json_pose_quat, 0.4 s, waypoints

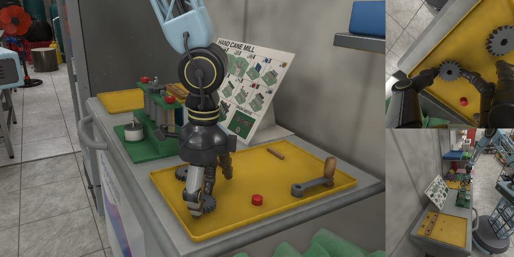R 344 -547 888, 0 0 -100, 91 42 0, 52, tips 0 -39 176, 30 108 169, 0 36 178, -30 108 171. Base. Camera -67 -924 1286, 65 65 -39, 70 -71 0
{"arm": {"position": [0.344, -0.547, 0.888], "rotation": [0.001, -0.536, -0.844, -0.002], "gripper": 0.052, "thumb": [0.000, -0.039, 0.176], "index": [0.030, 0.108, 0.169], "middle": [0.000, 0.036, 0.178], "ring": [-0.030, 0.108, 0.171]}, "base": [0.000, 0.000, 0.000]}

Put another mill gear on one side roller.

{"arm": {"position": [0.351, -0.533, 0.957], "rotation": [0.000, -0.554, -0.833, -0.001], "gripper": 0.037, "thumb": [0.000, -0.024, 0.173], "index": [0.030, 0.097, 0.175], "middle": [0.000, 0.014, 0.172], "ring": [-0.030, 0.104, 0.172]}}
